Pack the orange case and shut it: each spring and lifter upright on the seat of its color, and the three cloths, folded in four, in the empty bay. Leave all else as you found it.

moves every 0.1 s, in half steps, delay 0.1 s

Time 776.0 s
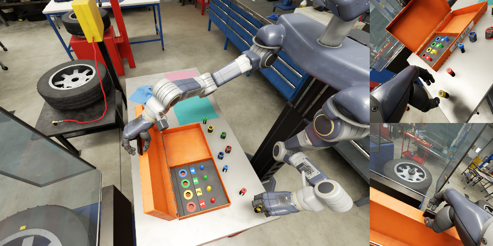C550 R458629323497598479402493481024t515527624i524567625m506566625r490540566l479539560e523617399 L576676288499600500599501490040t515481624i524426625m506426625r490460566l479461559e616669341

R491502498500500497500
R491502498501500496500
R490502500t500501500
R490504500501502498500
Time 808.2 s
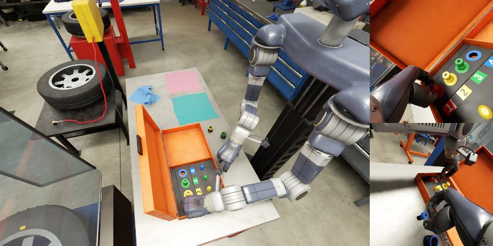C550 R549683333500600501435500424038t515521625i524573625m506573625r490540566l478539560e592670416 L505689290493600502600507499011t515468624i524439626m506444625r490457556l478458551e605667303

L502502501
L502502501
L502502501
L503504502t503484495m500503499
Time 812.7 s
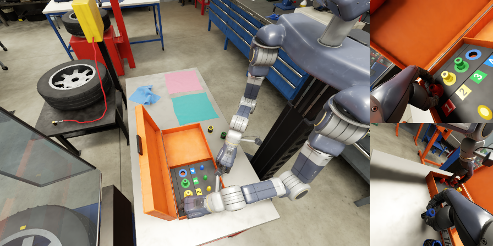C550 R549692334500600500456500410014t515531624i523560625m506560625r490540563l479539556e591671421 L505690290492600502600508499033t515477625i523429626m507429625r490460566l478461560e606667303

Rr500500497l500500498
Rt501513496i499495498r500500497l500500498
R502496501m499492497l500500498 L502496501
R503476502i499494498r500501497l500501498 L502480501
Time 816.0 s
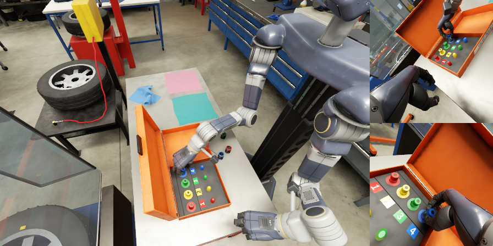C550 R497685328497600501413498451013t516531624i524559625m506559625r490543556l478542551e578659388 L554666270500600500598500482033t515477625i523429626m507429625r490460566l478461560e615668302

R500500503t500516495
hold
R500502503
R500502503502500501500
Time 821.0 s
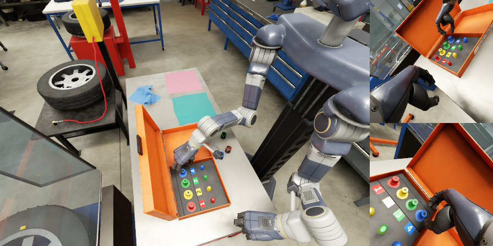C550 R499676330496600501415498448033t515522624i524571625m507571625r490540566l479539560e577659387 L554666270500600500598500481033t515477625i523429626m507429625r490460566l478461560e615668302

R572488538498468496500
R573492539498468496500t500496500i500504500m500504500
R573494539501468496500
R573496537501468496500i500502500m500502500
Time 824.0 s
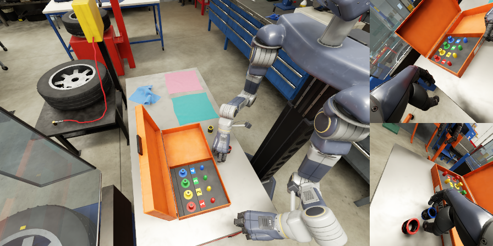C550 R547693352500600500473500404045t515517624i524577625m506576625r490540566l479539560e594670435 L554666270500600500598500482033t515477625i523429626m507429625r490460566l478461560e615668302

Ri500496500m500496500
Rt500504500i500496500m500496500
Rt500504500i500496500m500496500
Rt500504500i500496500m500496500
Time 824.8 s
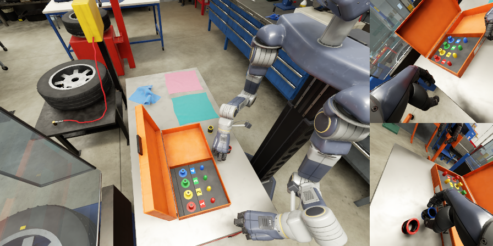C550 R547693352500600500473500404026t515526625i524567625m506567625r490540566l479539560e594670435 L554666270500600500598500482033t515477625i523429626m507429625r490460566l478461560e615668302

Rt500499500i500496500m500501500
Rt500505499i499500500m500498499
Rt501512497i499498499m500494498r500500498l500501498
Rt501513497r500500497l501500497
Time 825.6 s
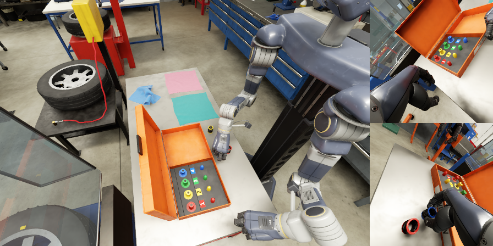C550 R547693352500600500473500404022t515528624i524565625m506566625r490540563l479539557e594670435 L554666270500600500598500482033t515477625i523429626m507429625r490460566l478461560e615668302

Rt501513497r500500497l500500498
R502490501l500500498
R502472501t501514496r500501497l500501498
R500450503m500493497l500501498
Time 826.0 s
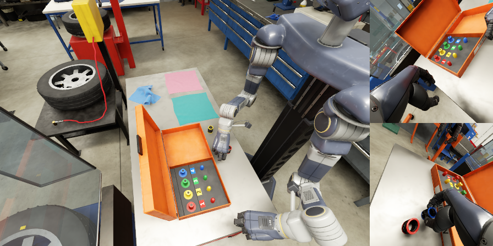C550 R547693352500600500473500404022t515528624i524564625m506566625r490540559l479539554e594670435 L554666270500600500598500482033t515477625i523429626m507429625r490460566l478461560e615668302

R500430503m500492497
R497424498500504500500t500516496i499493498m500491497r499501498l500501499
R486432492500508500500t500516495l500501499
R477452484501516498500e487496432
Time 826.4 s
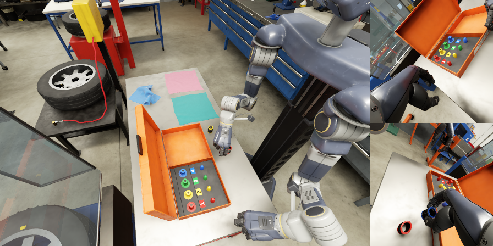C550 R546679352500600499472499404022t515528624i524565625m506566625r490541557l479540552e592671427 L554666270500600500598500482033t515477625i523429626m507429625r490460566l478461560e615668302

R466476476501526498500r500502499l500501499e493494441
R459492471500532500500e494494452
R454498471500534503500
R455498470502534501500
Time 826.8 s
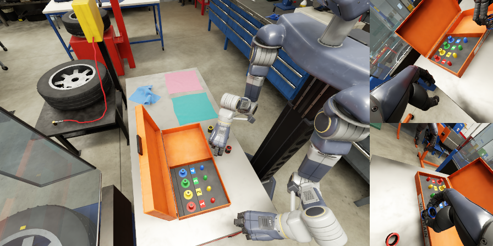C550 R539673347501600500456500410022t515529624i524565625m506566625r490543556l478542551e589670414 L554666270500600500598500482033t515477625i523429626m507429625r490460566l478461560e615667302

R453498469500536500500
R453498469499536502500
R455500470500534503500
R460506474500528503500
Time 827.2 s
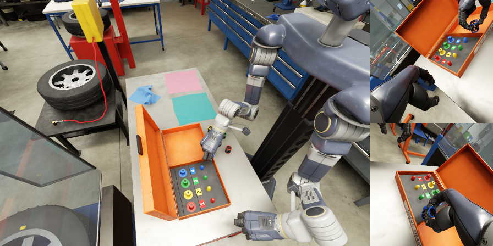C550 R528673340501600500434501425022t515529624i524565625m506566625r490543556l478542551e587668404 L554666270500600500598500482033t515477625i523429626m507429625r490460566l478461560e615667302

R468516480499518502500
R477524487500510500500
R485524493
R492518497
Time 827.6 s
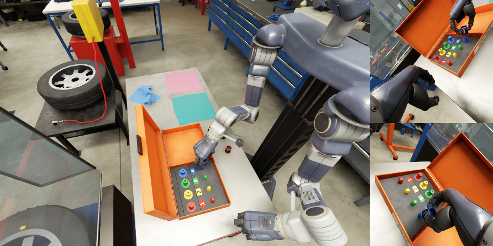C550 R521676335500600501423501436022t515529624i524565625m506566625r490543556l478542551e586666399 L554666270500600500598500482033t515477625i523429626m507429625r490460566l478461560e615668302

R499508502499500502500
hold
hold
hold
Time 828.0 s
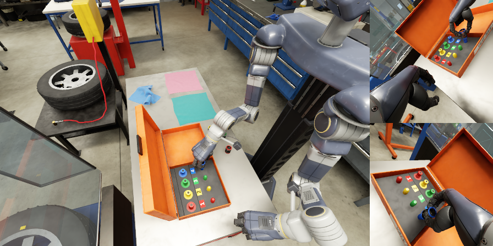C550 R519679334500600501423500437022t515529624i524565625m506566625r490543556l478542551e586666400 L554666270500600500598500481033t515477625i523429626m507429625r490460566l478461560e615668302

R502500501
R503504502499500502500
R503506502498500503500
R505506504496500502500
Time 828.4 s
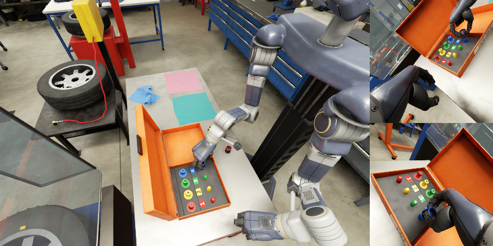C550 R520680334499600500423499437022t515529624i524565625m506566625r490543556l478542551e586666400 L554666270500600500598500482033t515477625i523429626m507429625r490460566l478461560e615668302

R503508502
R503508502499500502500t500515496m500490496
R502508501
R500508503
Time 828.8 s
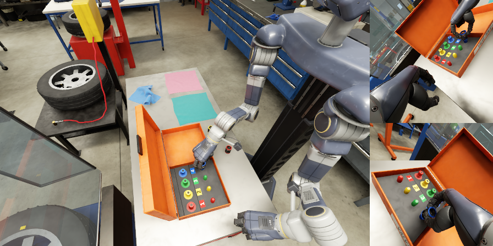C550 R520681334498600498423497437022t515529624i524565625m506566625r490543556l478542551e587667403 L554666270500600500598500482033t515477625i523429626m507429625r490460566l478461560e615668302

R500508503
R500508503
R502508501
R502508501
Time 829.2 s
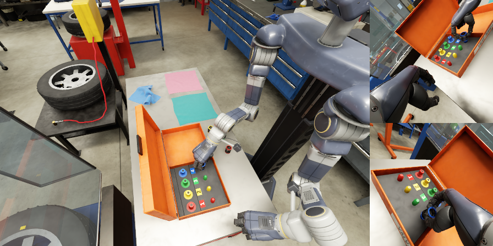C550 R520684334498600499423498437022t515528624i524564625m506566625r490543556l478542551e587667404 L554666270500600500598500482033t515477625i523429626m507429625r490460566l478461560e615668302

R503508502
R502508504
R500508503
R500506503
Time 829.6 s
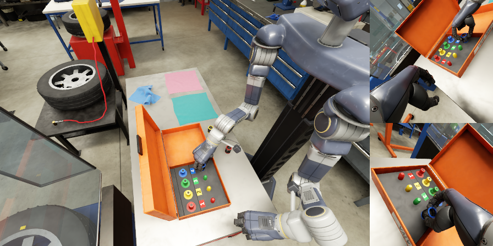C550 R520686334498600498423497437022t515528624i524564625m506566625r490543556l478542551e587668405 L554666270500600500598500482033t515477625i523429626m507429625r490460566l478461560e615668302

R500504503
R502504501
R502504501
R503504502
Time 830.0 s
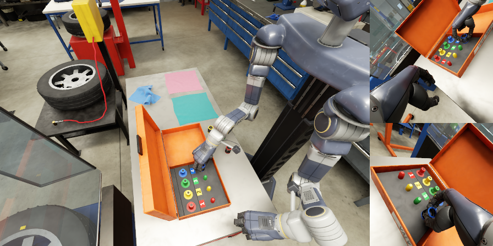C550 R520687334498600498423497437022t515528624i524564625m506566625r490543556l478542551e587668405 L554666270500600500598500482033t515477625i523429626m507429625r490460566l478461560e615668302

R503506502
hold
R500508503
hold
R500498503500500500500
hold
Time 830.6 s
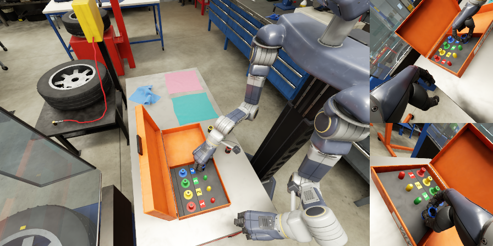C550 R520687334498600498423497437022t514528624i524564625m506566625r490543556l478542551e587668406 L554666270500600500598500482033t515477625i523429626m507429625r490460566l478461560e615667302

hold
hold
hold
hold
Rt501513497i500495499m499492497
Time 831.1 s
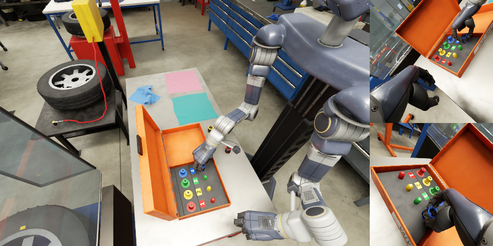C550 R520687334498600498423497437022t514528624i524564625m506566625r490543556l478542551e587668405 L554666270500600500598500482033t515477625i523429626m507429625r490460566l478461560e615668302

R502500504t500505499i500498500m500497499
Rt500499500i500501500m500501500
Rt500498500i499502500m501502500
Rt500497500i499503500m500503500
R502500501t500496500i500504500m500504500
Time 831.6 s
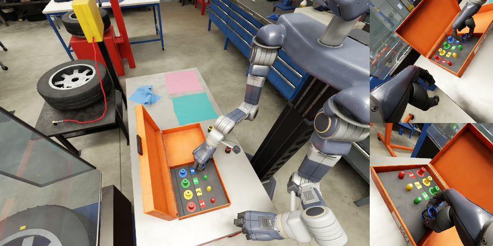C550 R520687334498600498423497437025t514526624i524565625m506567625r490543556l478542551e588668406 L554666270500600500598500482033t515477625i523429626m507429625r490460566l478461560e615667302

Rt500492500i500509500m500509500r500499502l500499501
R502498501500500500500m500507500r500498506l501498505
Rm500504500r500498504l500498504
Rt501498500r500498507l501498506
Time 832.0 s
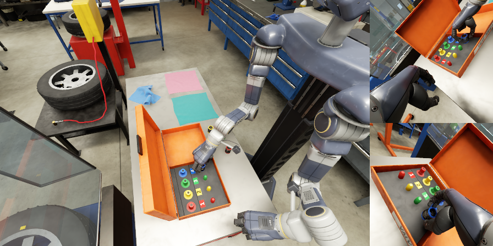C550 R520687334498600498423497437040t514520624i524573625m506575625r490542558l478541552e588668406 L554666270500600500598500482033t515477625i523429626m507429625r490460566l478461560e615668302

hold
Rr500499505l501500504
Rr500500502l500500502
hold
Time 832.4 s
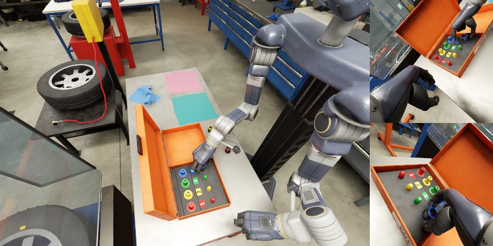C550 R520687334498600498423497437043t515518624i524575625m506576625r490540565l479539559e587668406 L554666270500600500598500482033t515477625i523429626m507429625r490460566l478461560e615668302

hold
R502478501
R503456502
R513440510500498500500
R525438520500496500500i500501500m500501500
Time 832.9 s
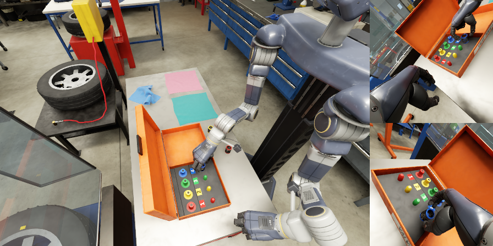C550 R520683334498600498423497437043t515518624i524575625m506576625r490540566l478539559e587667404 L554666270500600500598500482033t515477625i523429626m507429625r490460566l478461560e615667302

R547458534501494498500
R565484546501490498500t500499500
R573498552501488498500
R575500554501490498500i500501500
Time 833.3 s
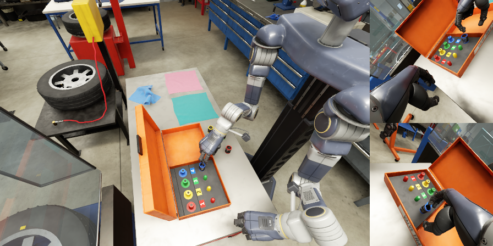C550 R529674340498600499426498433044t515518624i524576625m506577625r490540566l478539559e588669408 L554666270500600500598500482033t515477625i523429626m507429625r490460566l478461560e615668302

R573500552501490498500
R573502552502488497500m500501500
R571508553502490497500
R567518550501490498500
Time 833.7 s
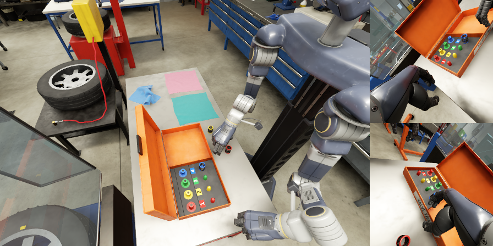C550 R545674351499600499432499427045t515517624i524577625m506577625r490540566l478539559e591671425 L554666270500600500598500481033t515477625i523429626m507429625r490460566l478461560e615667302

R550534539
R532544527
R516542518
R511532511e492488539
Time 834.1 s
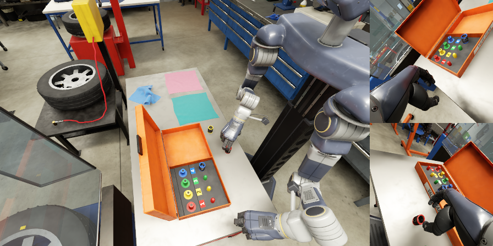C550 R556681360499600500435500424045t515517624i524577625m506577625r490540566l478539559e592669445 L554666270500600500598500481033t515477625i523429626m507429625r490460566l478461560e615667302

R505516507
hold
hold
hold
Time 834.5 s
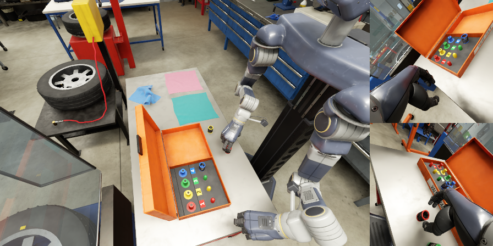C550 R557685361500600500435500424045t515517624i524577625m506577625r490540566l478539559e591667450 L554666270500600500598500481033t515477625i523429626m507429625r490460566l478461560e615667302

R503506502
R504512501m500499500
R503520502
R503524502t500501500
R502526501i500499500
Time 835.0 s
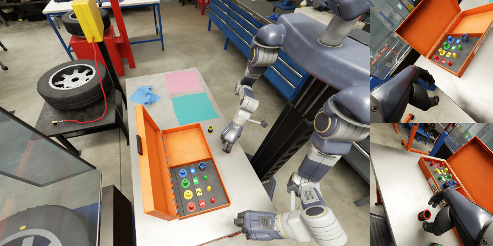C550 R558687361500600500435500424045t515517624i524577625m506577625r490540566l478539559e591666452 L554666270500600500598500482033t515477625i523429626m507429625r490460566l478461560e615667302

R502524501
R502518501
R502512501
hold
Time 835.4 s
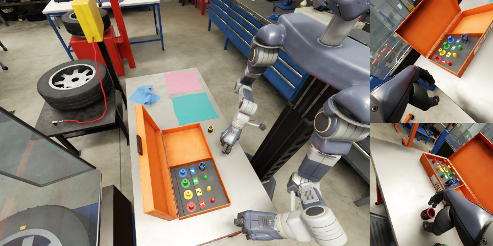C550 R558693361500600500435500424044t515518624i524576625m506577625r490540566l478539559e591665455 L554666270500600500598500482033t515477625i523429626m507429625r490460566l478461560e615667302

hold
hold
Rt500505500i500496500m500495500
hold
Ri500496500m500495500
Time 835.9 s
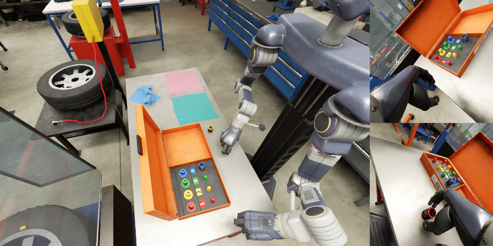C550 R558693361500600500435500424040t515520624i524574625m506574625r490540566l478539559e591665455 L554666270500600500598500482033t515477625i523429626m507429625r490460566l478461560e615667302

Rt500504500i500496500m500495500
Rt500504500i500496500m500495500
Rt500504500i500496500m500495500
Rt500504500i500496500m500495500
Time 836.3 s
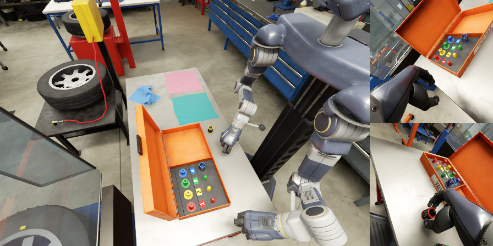C550 R558693361500600500435500424029t515525624i524569625m506568625r490540566l478539559e591665455 L554666270500600500598500482033t515477625i523429626m507429625r490460566l478461560e615667302

Rt500504500i500496500m500495500
Rt499500500i500496500m499500500
Ri500496501m500501500
Ri500496500
